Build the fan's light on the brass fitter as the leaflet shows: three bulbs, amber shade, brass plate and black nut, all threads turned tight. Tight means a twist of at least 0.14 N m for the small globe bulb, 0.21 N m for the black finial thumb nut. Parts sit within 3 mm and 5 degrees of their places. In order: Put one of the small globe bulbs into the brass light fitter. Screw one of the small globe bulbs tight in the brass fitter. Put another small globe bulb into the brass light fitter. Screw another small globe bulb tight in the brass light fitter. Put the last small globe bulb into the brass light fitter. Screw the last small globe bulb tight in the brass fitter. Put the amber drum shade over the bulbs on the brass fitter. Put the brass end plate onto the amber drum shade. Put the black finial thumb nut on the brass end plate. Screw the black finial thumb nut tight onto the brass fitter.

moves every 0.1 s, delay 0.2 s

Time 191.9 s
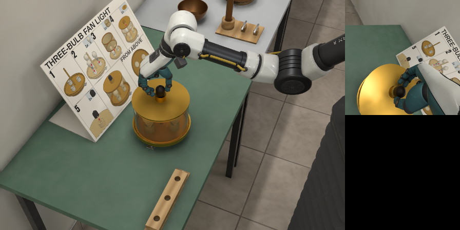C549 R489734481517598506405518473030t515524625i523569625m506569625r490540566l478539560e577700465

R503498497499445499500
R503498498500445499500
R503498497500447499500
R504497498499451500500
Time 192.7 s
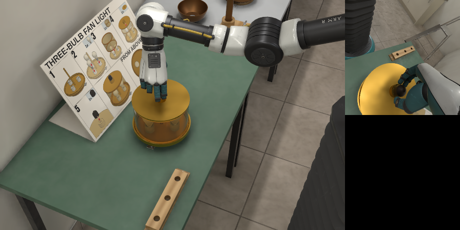C549 R489734480497598517515517403030t515524625i523569625m506569625r490540566l478539560e555675464

hold
R502498499501500500500
hold
Rt500506500i500495500m500496500
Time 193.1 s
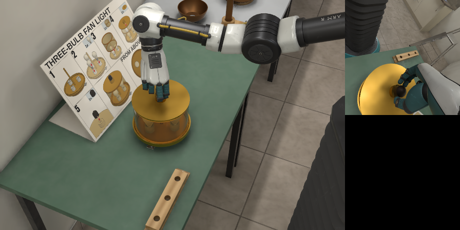C549 R489734481496598517517518403030t515524625i523569625m506569625r490540566l478539560e555675464

hold
Rt500506500i500495500m500496500
Rt500500499i500495500m500495500
R501498498i500499500
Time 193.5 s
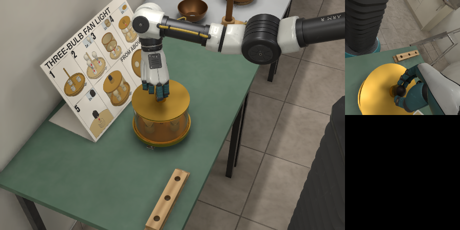C549 R489734481496598518518518403023t515527625i523565626m506566625r490540566l478539560e555675464

Rt501510498i500496499m500498499
Rt502522494i499493497m500495497r500500497l501500498
Rt503531489i498488495m499490495
R501497498500505500500t503531489i498487495m499488495r500500497l501500497
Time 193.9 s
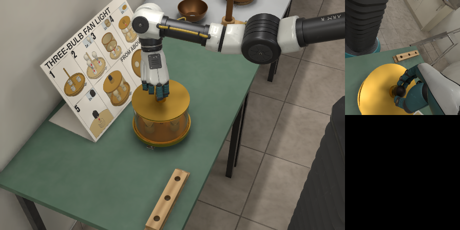C549 R489734481497598518518518403020t515528625i524563625m507564625r490540565l479539559e555674464

R500497498500520500500t502529489r500500497
R500498498500535501500i498487496r500500497l501500498
R499498498500543501500r500500497l500500498
R499498498500548500500r500500497l500500498
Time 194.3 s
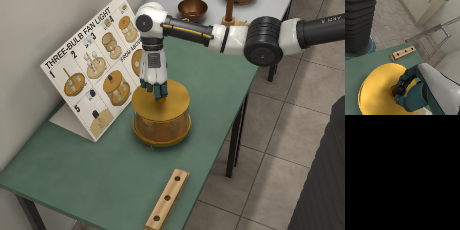C549 R489734481502598518491518402019t515529624i524563625m506564625r490540561l479539556e560682466

R498498499500553500500
R498498499500555501500t503529489r500501497l500501498
R498498500500556501500
R498498501500556501500
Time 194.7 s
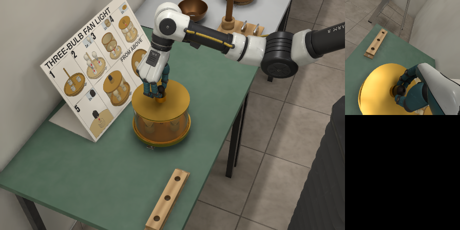C549 R489734481513598512427518434019t515529624i524562625m506564625r490540559l479540554e573695469

R498498501501557500500r499501499l500501498
R498498502501558500500
R499498502501560500500
R500498503501561500500t504529489r500502499
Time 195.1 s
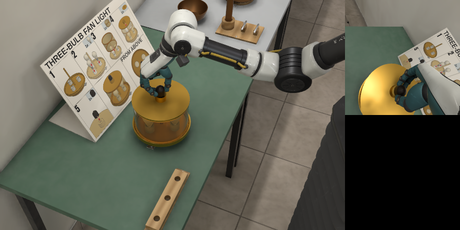C549 R489734481518598498402518509019t514529624i524562625m506564625r490542557l478541551e579702462

R500498503501561500500
R501498503501561500500
R502498503501561499500
R502498502501561499500
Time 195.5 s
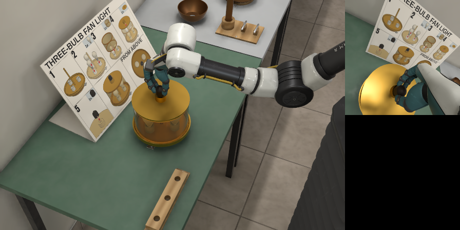C549 R489734481509598484445518582019t514529624i524562625m506564625r490543556l478541551e575702451

R503498502501561499500
R503498501501561499500
R504498500500558499500
R504497500500541499500
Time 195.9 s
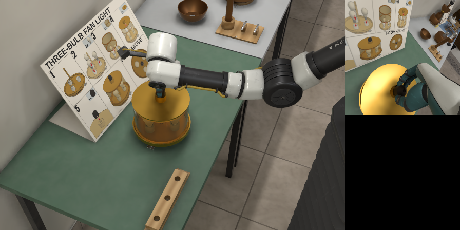C549 R489734481494598483528518594018t514529624i524561625m506564625r490543556l478541551e563692446

R503497501500518499500
Rt506529489
R502497501501501499500
hold
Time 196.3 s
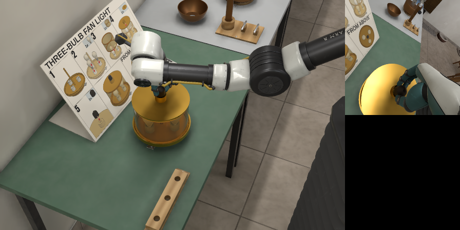C549 R489734481488598486560518578018t514529624i524561625m506564625r490543556l478541551e557685447

hold
Rt505527490i498489496m500489495
R502498501500499500500t502512497i499495499m500495498
Rt500499500i500501500m500501500
R502497501500496499500t500498500i500503500m500503500
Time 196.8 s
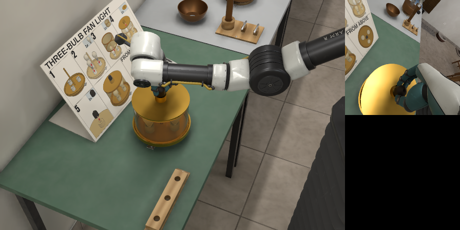C549 R489734481489598487561517577019t514529624i524562625m506564625r490543556l478541551e557685446

R500498501500477499500t500496500i500505500m500505500
R499498500500455500500t501496499i500506500m500505500r500499502l500499502
R500499499500444500500m500502500r500500504l500498505
R500498499501440500500t501499499r500499504l500499504
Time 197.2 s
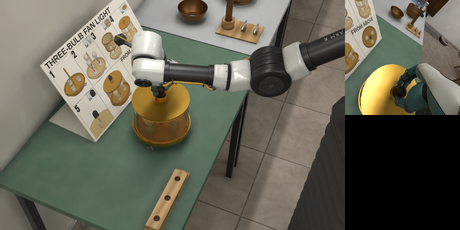C549 R489734482492598484542518589027t514524625i524566625m506568625r490543556l478541551e562691446

R499498498501439500500t500501500r500497504
R499498497501440500500r500497504l501499503
R499498497500439500500r500499505
R499499497500440500500t500501500l501499503
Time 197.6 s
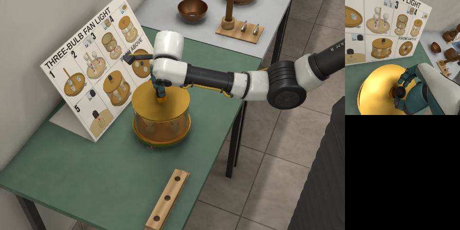C549 R489734482507599484459517589031t515523624i524569625m506569625r490541561l478540555e574701450

R499499497500439500500r500500502
R500498496500440500500r500500501
R501498496500440500500l500501501
R502498496499441500500
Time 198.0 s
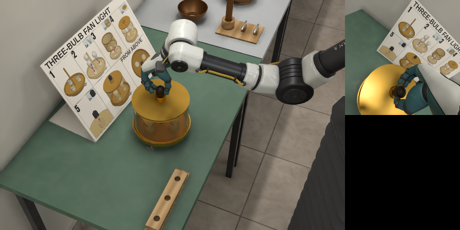C549 R488734481517598496405517525030t515523624i524569625m506569625r490540566l479538559e578703461

R502498497499443499500
R502497497499445499500
R503498497499445500500
R504498498499446500500
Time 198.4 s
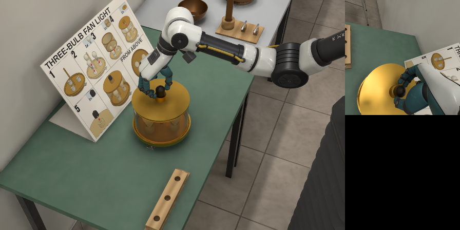C549 R489734481515598511419518445030t515524624i524569625m506569625r490540566l479539560e573695468

R504497498500447500500
R503497498500450500500
R503498499500455500500
R503497498500468500500
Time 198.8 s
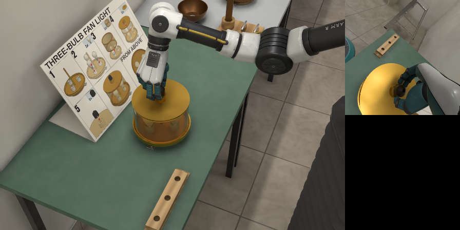C549 R489734480503598518481518403030t515524624i524569625m506569625r490540566l479539560e560682466

R503497498500486500500
hold
hold
hold
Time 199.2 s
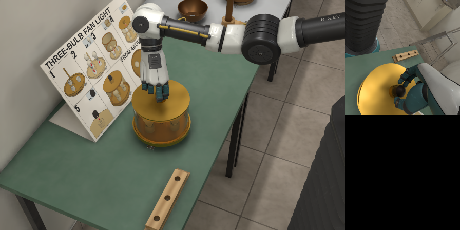C549 R489734480496598517517518403030t515524624i524569625m506569625r490540566l479539560e555675464

hold
Rt500504500i500496500m500496500
R501498499500499500500
Rt500504500i500496500
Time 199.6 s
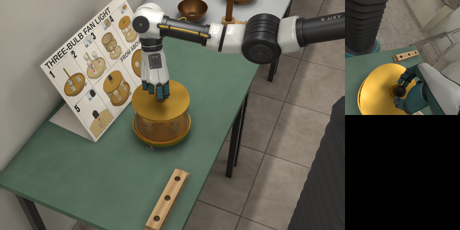C549 R489734480496598517517518403028t515525624i524568625m506568625r490540566l479539560e555675464

R502497498500500500500t500498500i500496500m500496500
Ri500495500
Ri500501500m500496500
Rt501510498i499497499m500498499r500500499l500500499
